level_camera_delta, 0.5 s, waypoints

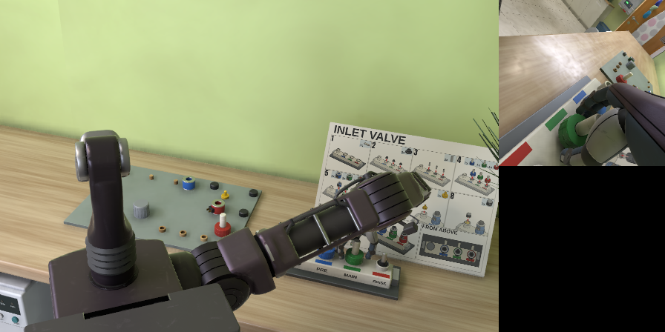R 280 816 1006, 0 100 0, -100 0 6, 47, tips 13 9 104, 20 69 105, 6 69 105, -8 34 56, -18 33 50. Base. Camera 877, 2 51 86, 100 -5 0

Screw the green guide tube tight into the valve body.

R499500500500500500488t500506500i500493500m499493500r500500500l500500500 B500500500
